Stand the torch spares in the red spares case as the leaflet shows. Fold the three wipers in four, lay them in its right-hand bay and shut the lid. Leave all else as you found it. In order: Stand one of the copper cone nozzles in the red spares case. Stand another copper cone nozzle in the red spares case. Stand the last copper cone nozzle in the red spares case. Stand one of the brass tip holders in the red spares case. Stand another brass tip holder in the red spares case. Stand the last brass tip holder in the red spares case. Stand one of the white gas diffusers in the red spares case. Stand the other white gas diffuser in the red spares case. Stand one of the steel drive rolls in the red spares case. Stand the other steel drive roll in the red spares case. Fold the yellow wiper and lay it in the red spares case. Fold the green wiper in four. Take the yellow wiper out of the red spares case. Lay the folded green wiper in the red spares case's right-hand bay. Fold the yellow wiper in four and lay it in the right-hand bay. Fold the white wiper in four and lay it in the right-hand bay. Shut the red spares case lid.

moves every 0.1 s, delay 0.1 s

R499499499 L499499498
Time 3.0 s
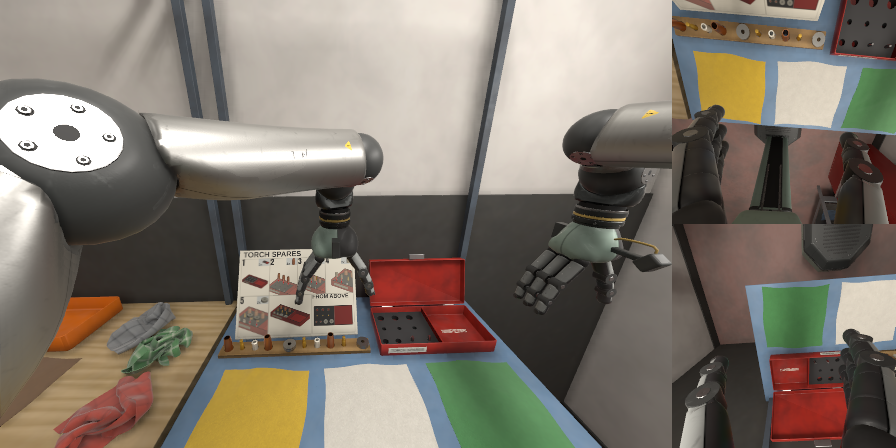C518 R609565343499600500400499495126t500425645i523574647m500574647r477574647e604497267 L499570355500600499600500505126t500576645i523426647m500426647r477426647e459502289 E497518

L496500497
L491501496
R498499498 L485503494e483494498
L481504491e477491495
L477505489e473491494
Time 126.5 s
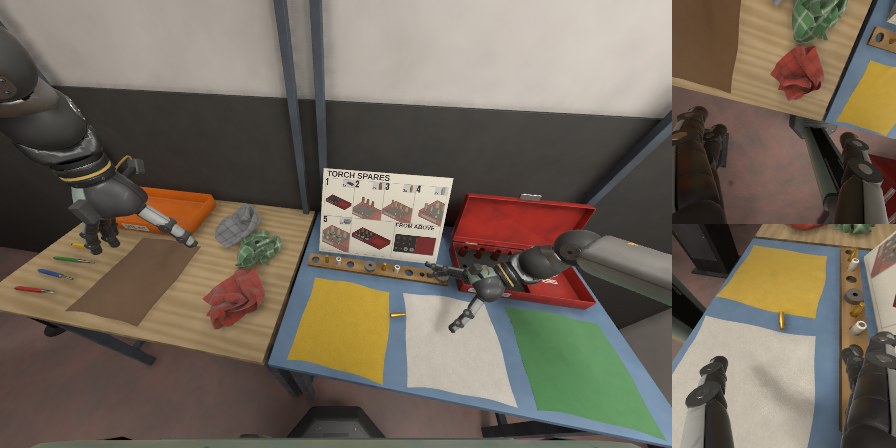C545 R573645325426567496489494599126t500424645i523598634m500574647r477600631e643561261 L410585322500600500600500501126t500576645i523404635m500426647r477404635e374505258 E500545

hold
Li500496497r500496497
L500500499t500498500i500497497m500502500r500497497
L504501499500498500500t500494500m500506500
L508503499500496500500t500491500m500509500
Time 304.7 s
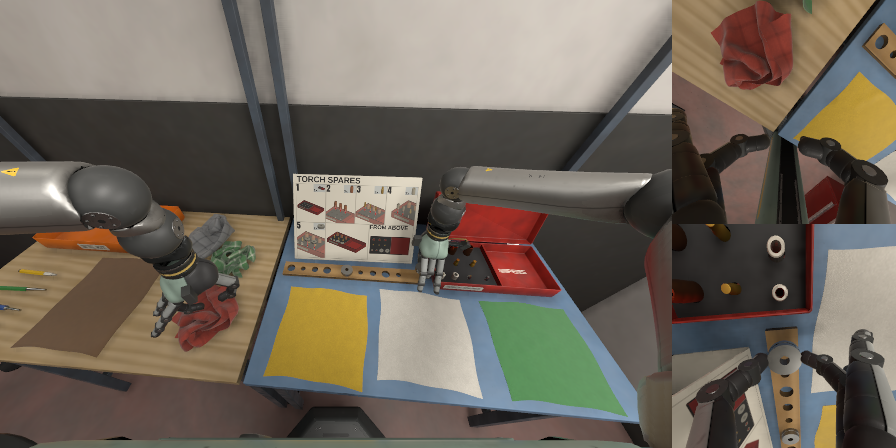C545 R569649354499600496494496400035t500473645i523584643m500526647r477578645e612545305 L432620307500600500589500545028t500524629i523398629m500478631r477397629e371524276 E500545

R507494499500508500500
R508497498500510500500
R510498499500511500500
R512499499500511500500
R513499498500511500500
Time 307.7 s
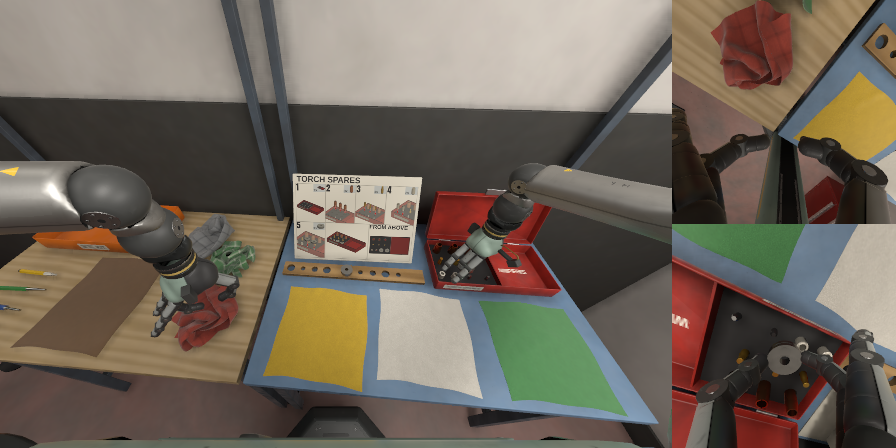C545 R604647354496600498410496457035t500473645i523584643m500526647r477578645e628549290 L432620307500600500589500545028t500524629i523398629m500478631r477397629e371524276 E500545

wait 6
R499499499
hold
hold
hold
R501499498
R502499497
R504500496
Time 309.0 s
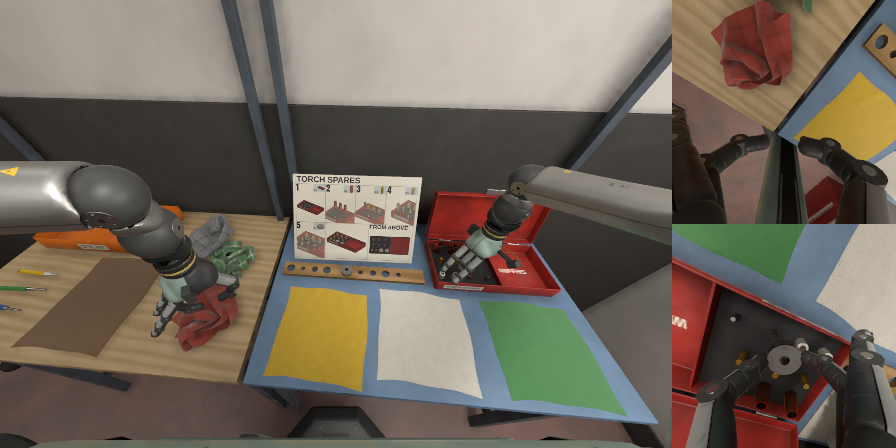C545 R604648354496600498410496457035t500473645i523584643m500526647r477578645e628549290 L432620307500600500589500545028t500524629i523398629m500478631r477397629e371524276 E500545

R505501496
R506502495
R506502495
R505502496
R505502496
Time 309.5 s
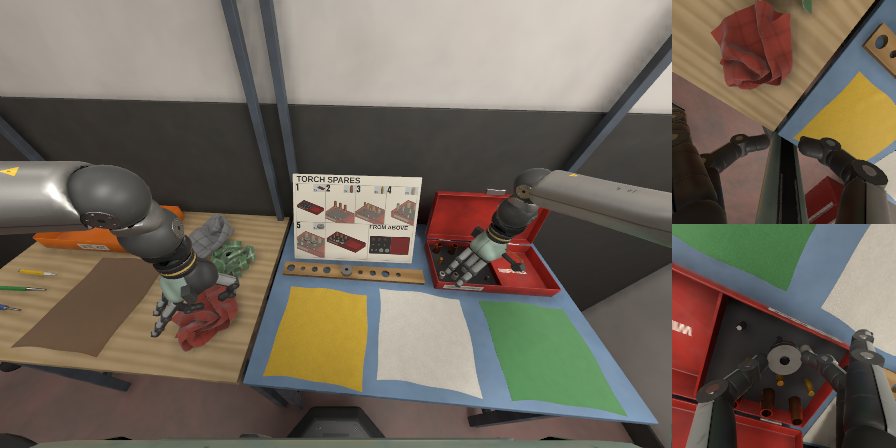C545 R607649352496600498410495457035t500473645i523584643m500526647r477578645e629550288 L432620307500600500589500545028t500524629i523398629m500478631r477397629e371524276 E500545

R504504497
R502505498
R500504498
R499502499
hold
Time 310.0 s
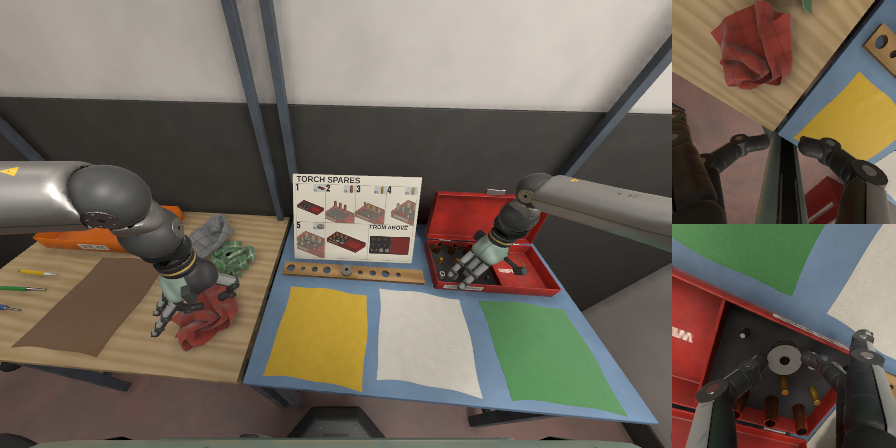C545 R608652351496600498410495457035t500473645i523584643m500526647r477578645e630551287 L432620307500600500589500545028t500524629i523398629m500478631r477397629e371524276 E500545

hold
hold
R500499498
R500501498
hold
R500501499
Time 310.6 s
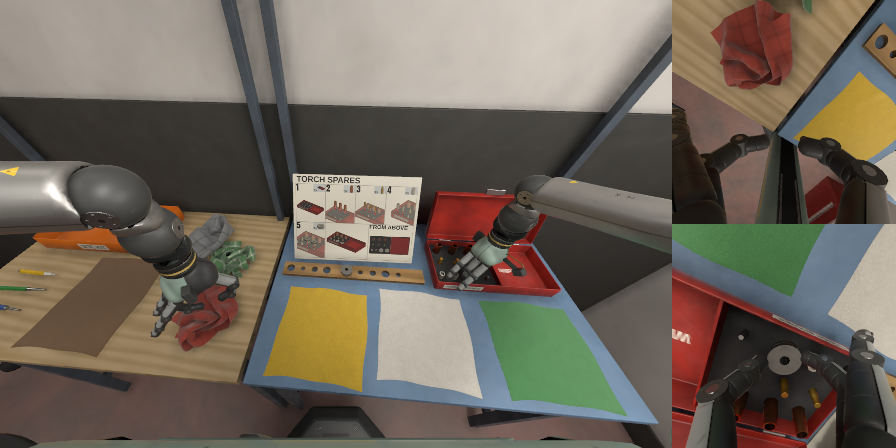C545 R608653351496600498410496457035t500473645i523584643m500526647r477578645e630551287 L432620307500600500589500545028t500524629i523398629m500478631r477397629e371524276 E500545

R500502499
R499502498
R499501499
R500501499
R500501499
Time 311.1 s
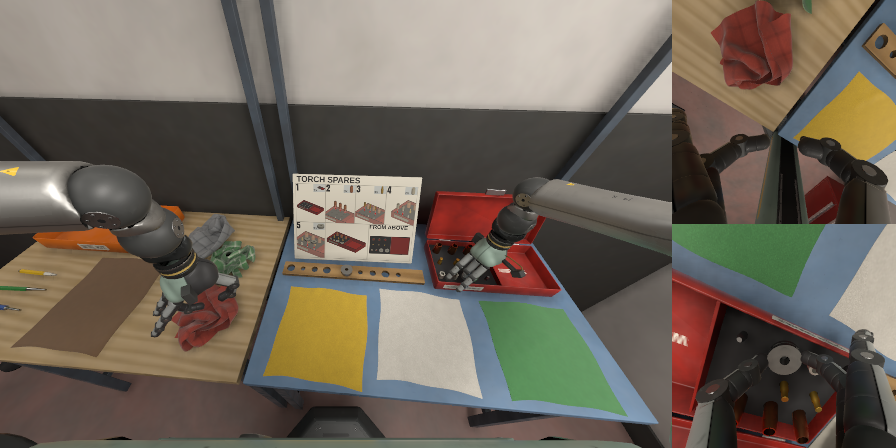C545 R608654351496600498410496457035t500473645i523584643m500526647r477578645e630552288 L432620307500600500589500545028t500524629i523398629m500478631r477397629e371524276 E500545

R499501499
R499501499
R500502499
hold
hold
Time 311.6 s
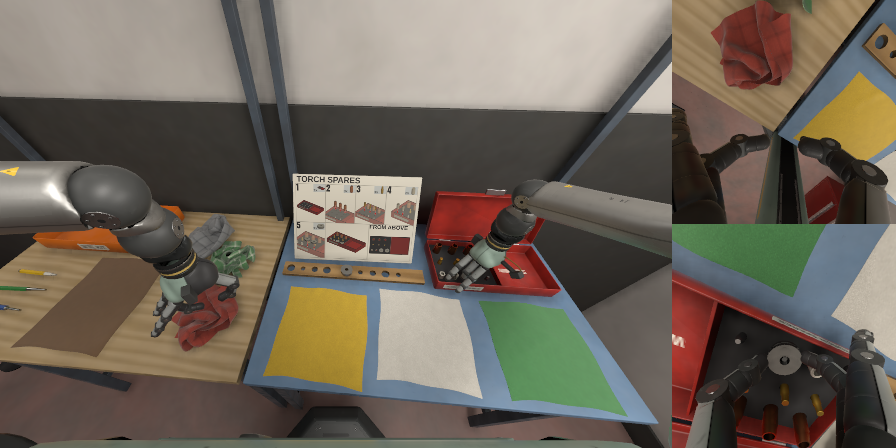C545 R609656351496600498410496457035t500473645i523584643m500526647r477578645e629553288 L432620307500600500589500545028t500524629i523398629m500478631r477397629e371524276 E500545

hold
Rt500504499i500503499m500493499
Rt500501500i500501500m500499500
Rt500499500m500501500
Ri500498501
R499499499t500499500i500499500m500501500
